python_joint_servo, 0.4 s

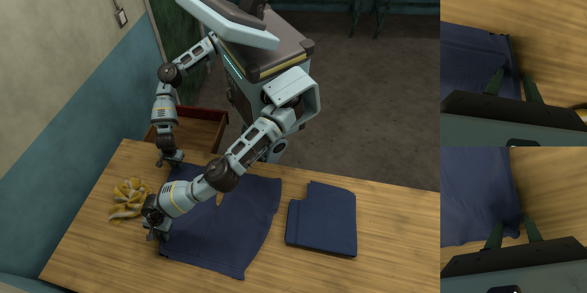R joints 83 1 -114 66 87 -62 16, 449 12 820, 0 0 -100, 79 -61 0, 42. L joints 78 23 -102 40 77 -60 79, 608 334 823, 16 20 -97, 79 -61 1, 42. Torso joints 520. Base. Camera 397 770 1893, -15 -58 -80, -92 37 -10
right.servo_j([1.448, 0.019, -1.988, 1.153, 1.512, -1.090, 0.284])
right.gripper.move(0.042)
left.servo_j([1.364, 0.394, -1.787, 0.702, 1.349, -1.050, 1.378])
left.gripper.move(0.042)
torso.move(0.520)
base.move(0.000, 0.000, 0.000)

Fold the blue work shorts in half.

right.servo_j([1.442, 0.017, -1.989, 1.144, 1.509, -1.087, 0.281])
left.servo_j([1.355, 0.383, -1.782, 0.675, 1.352, -1.043, 1.362])
